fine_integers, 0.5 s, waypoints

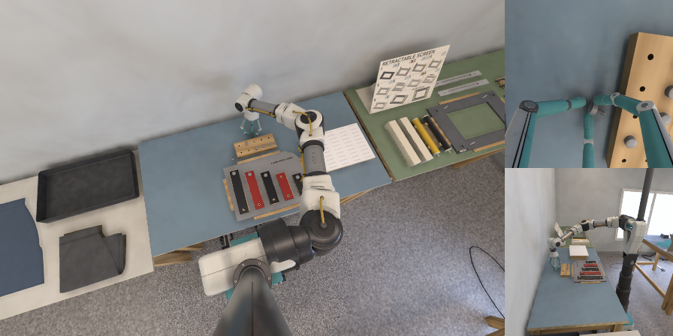R 660 -215 13, -11 5 -99, -90 41 12, 17, tips 0 -12 199, 13 7 200, -15 8 200. Base. Camera 31 -24 1138, 34 -11 -93, -30 -95 0
65991,-21521,1292,16619,-25897,-1574,1664,0,-1223,19911,1349,680,19991,-1502,759,19959,0,0,0

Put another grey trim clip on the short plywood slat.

66013,-21544,1379,16623,-25886,-1591,0,0,305,19263,-788,-474,19043,616,-392,19033,5,-2,0
